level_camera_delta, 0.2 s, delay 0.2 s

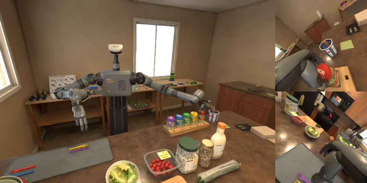R -354 498 762, 1 100 0, 47 -1 -88, 70, tips 17 3 124, 27 90 125, 6 90 125, -13 40 67. L 607 569 1122, 0 100 0, -69 0 -73, 50, tips 17 -13 124, 26 -79 125, 6 -79 125, -13 -40 62. Base. Camera 701, 0 32 95, 100 -1 0

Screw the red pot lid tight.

R500500500500500500501t500500500i500500500m500500500r500500500 L499500502499588500485t502478497i499512498m500511498r500500496 B500500500
